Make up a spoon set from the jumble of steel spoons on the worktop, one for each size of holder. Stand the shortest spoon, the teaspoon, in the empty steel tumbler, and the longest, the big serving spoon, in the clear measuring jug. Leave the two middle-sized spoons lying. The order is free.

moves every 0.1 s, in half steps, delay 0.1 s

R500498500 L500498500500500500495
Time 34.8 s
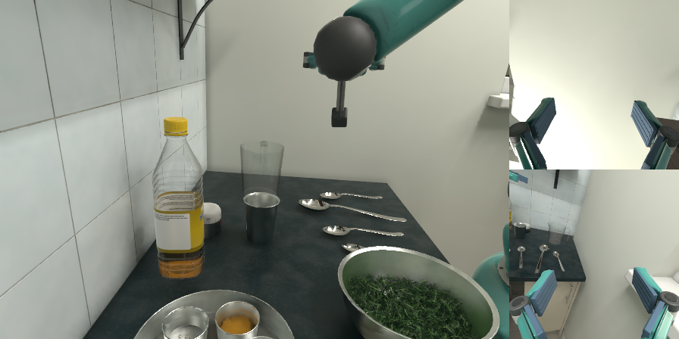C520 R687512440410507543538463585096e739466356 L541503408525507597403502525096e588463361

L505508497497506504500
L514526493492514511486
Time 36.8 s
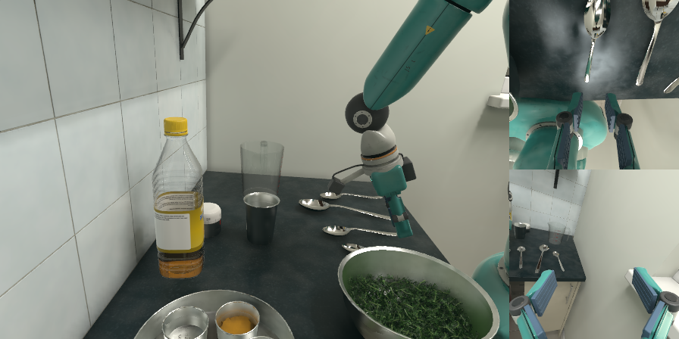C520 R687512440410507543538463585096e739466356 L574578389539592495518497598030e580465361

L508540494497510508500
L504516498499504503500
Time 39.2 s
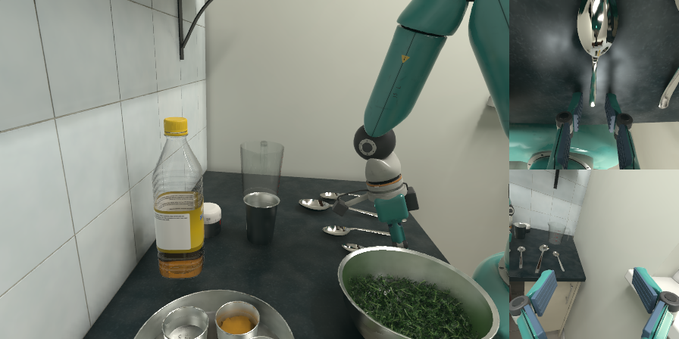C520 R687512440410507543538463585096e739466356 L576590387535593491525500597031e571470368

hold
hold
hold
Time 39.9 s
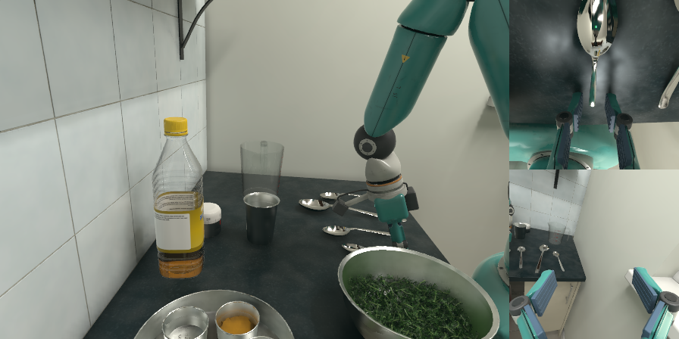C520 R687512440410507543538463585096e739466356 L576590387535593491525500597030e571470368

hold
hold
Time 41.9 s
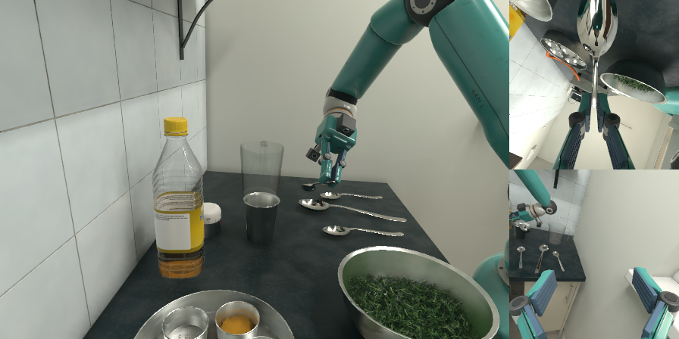C520 R687512440410507543538463585096e739466356 L537553391477553418591540501007e569477387

L436456514461552502500
L434458515461552502500
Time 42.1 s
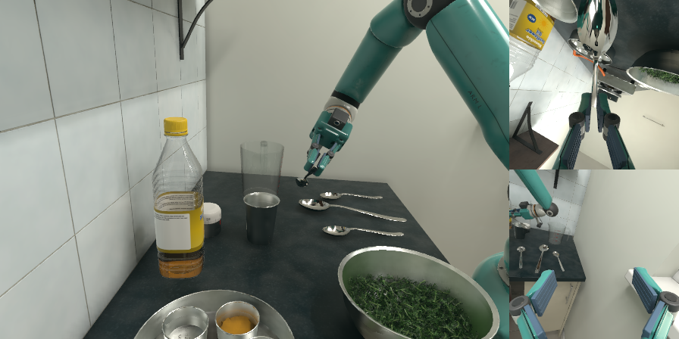C520 R687512440410507543538463585096e739466356 L528547393457538418588538471007e569478388

L432462516459552503500
L432466516459552503500
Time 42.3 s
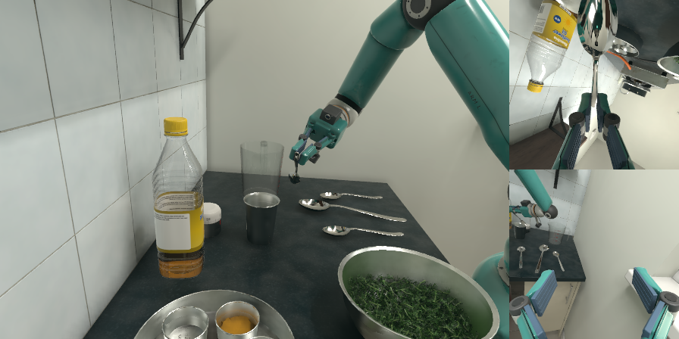C520 R687512440410507543538463585096e739466356 L521543395441526423580532450007e569478389

L432476516458550501500
L432482516460550500500
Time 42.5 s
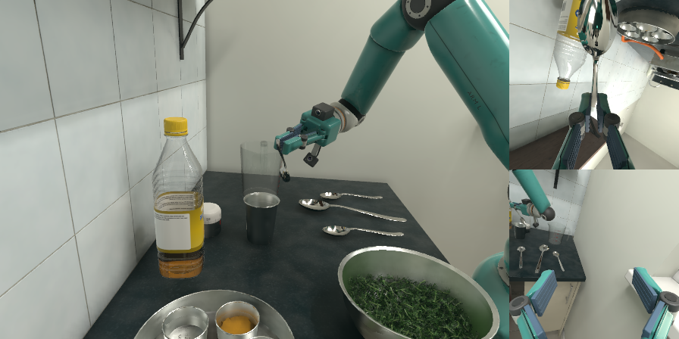C520 R687512440410507543538463585096e739466356 L513539396427514433568524431007e568478388

L442496514464542500500
L458510510473532500500
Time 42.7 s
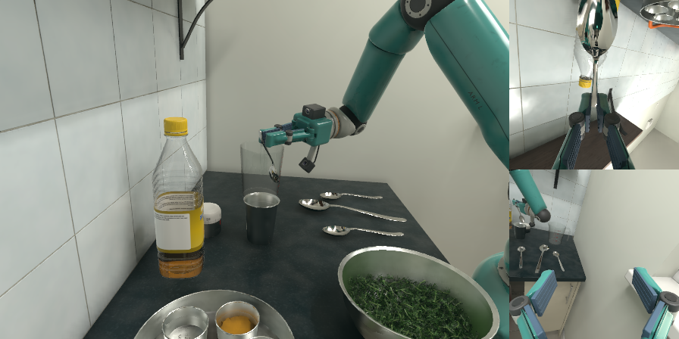C520 R687512440410507543538463585096e739466356 L506537398416504446555512417007e567478387

L477514507484518499500
hold
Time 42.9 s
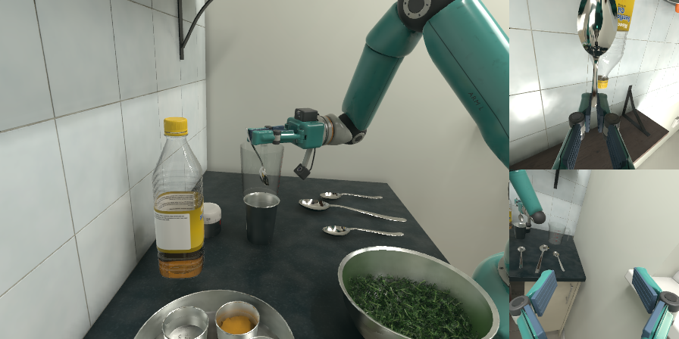C520 R687512440410507543538463585096e740466356 L501538400410499456544503410007e565479386

L499500498
hold
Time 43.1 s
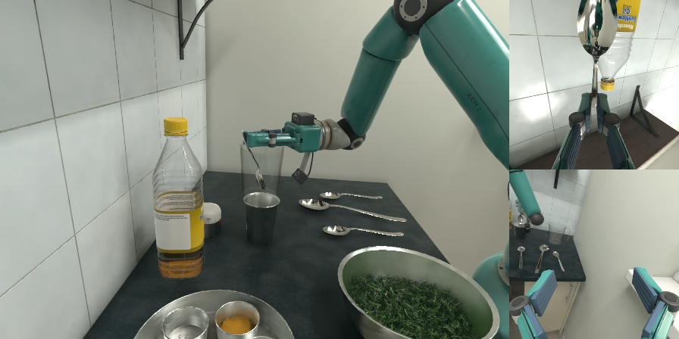C520 R687512440410507543538463585096e739466356 L500539400409498459541500409007e564480386

L499498498
hold
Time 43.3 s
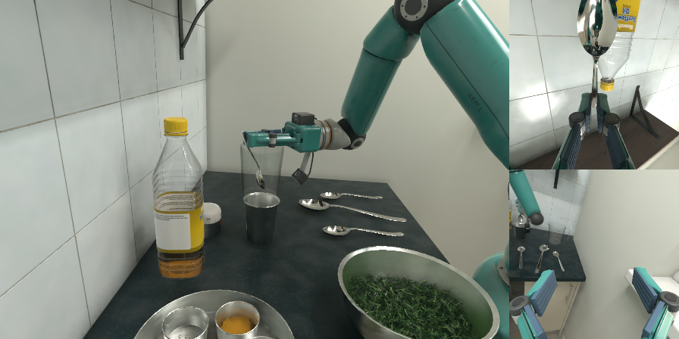C520 R687512440410507543538463585096e739466356 L500539400409498459541500409007e564479386

L500504500
L501520497
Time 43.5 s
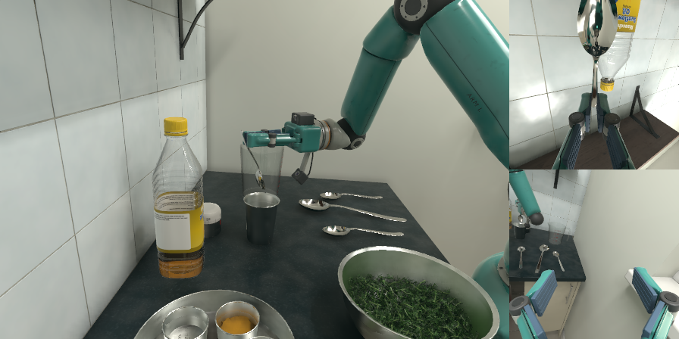C520 R687512440410507543538463585096e739466356 L500539400409498459541500409007e564479386

L501538497
L503556501
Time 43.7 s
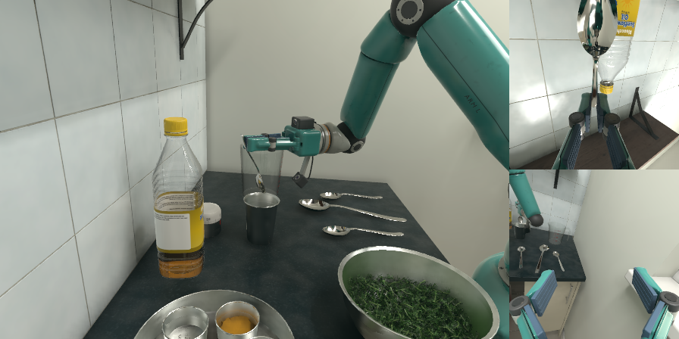C520 R687512440410507543538463585096e739466356 L500542400409498458542500409007e564481387

L505564502501500497500
L507564501
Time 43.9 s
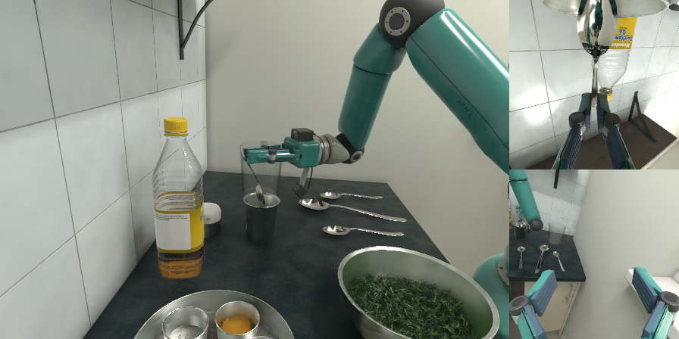C520 R687512440410507543538463585096e739466356 L500547400409498459541500409007e561484391

L507558501501500497500
L506548504
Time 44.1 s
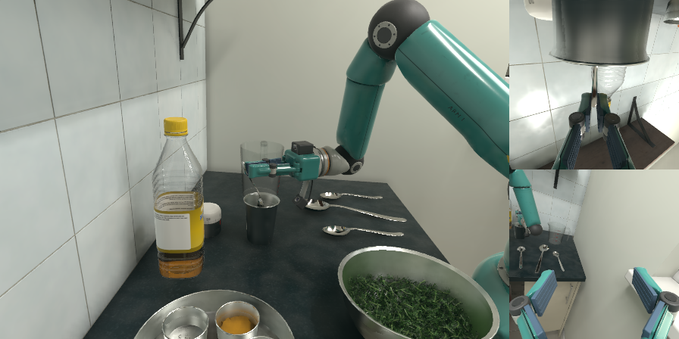C520 R687512440410507543538463585096e739466356 L501554400409499459541500409007e558489395

L505538502
L504528500501500497500
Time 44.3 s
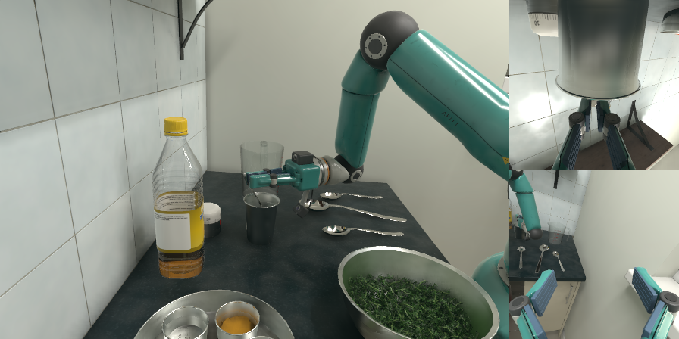C520 R687512440410507543538463585096e739466356 L502560401409500459541500409007e557493398

L504522500
L503516501
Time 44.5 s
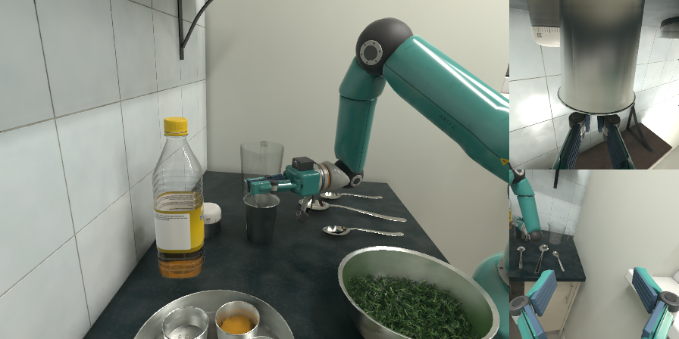C520 R687512440410507543538463585096e739466356 L502564401409501459541500409007e556496400

L503512501500500500513
hold
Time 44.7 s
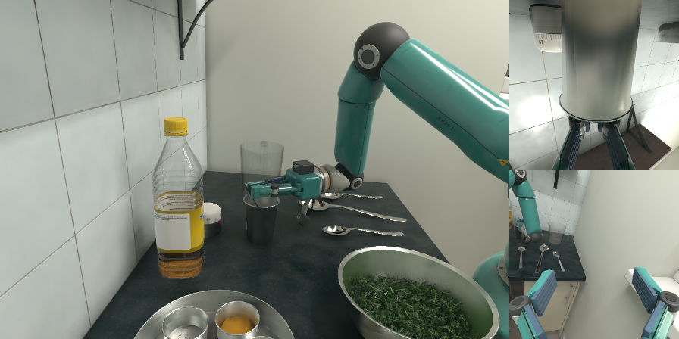C520 R687512440410507543538463585096e739466356 L503566401409501459541500409007e555497401

hold
L499498498
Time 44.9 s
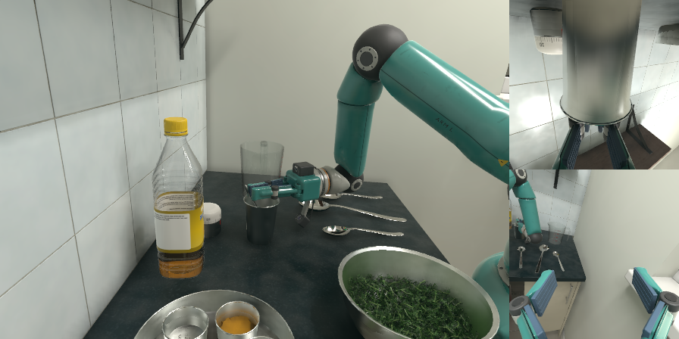C520 R687512440410507543538463585096e739466356 L503567401409501459541500409011e555498401

hold
hold
